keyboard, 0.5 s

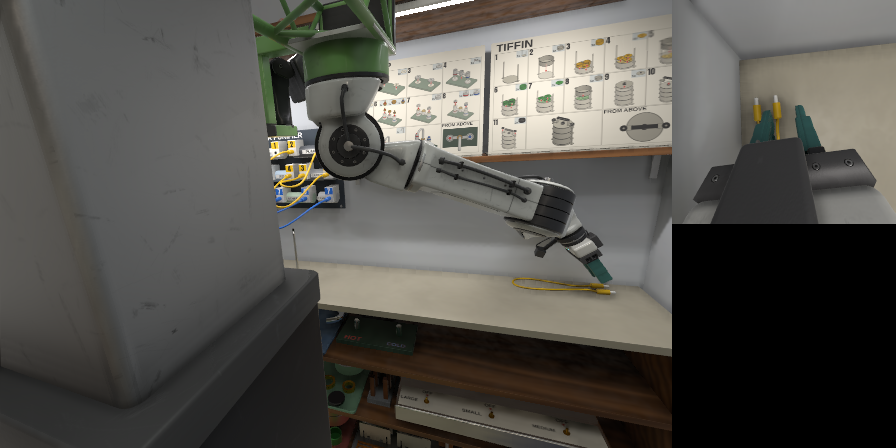R 707 407 784, 56 81 -16, -26 -1 -97, 33. Base. Camera 476, -2 26 97, 100 7 0

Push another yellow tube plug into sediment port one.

> d9 f7 w9
